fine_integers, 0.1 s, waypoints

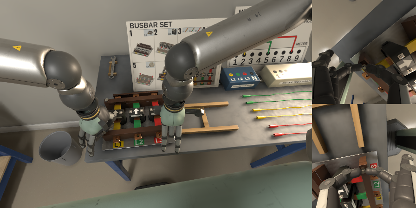R 366 -101 66, 1 1 -100, -98 17 0, 8, tips 0 -15 129, 23 91 139, 0 11 131, -23 84 143. L 378 141 65, -1 0 -100, 68 -73 -1, 7, tips 0 13 129, 23 -78 144, 0 -11 131, -23 -79 145. Base. Head -9 56. Camera 125 -11 592, 55 -9 -83, -16 -99 0
36614,-10099,6551,-20133,23981,70,835,0,-1482,12890,2303,9122,13852,0,1123,13076,-2303,8385,14255,37850,14083,6451,-29160,-11552,59,673,0,1331,12903,2303,-7808,14442,0,-1112,13060,-2303,-7879,14470,0,0,0,-1559,9759

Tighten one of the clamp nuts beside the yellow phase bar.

36632,-10052,6458,-18094,25557,65,0,0,421,11488,2303,9020,13853,0,-1676,10774,-2303,8135,14350,37851,14101,6463,-29149,-11575,64,0,0,-612,11428,2303,-7912,14433,0,1877,10539,-2303,-7948,14431,28,-20,-1,-1377,9746
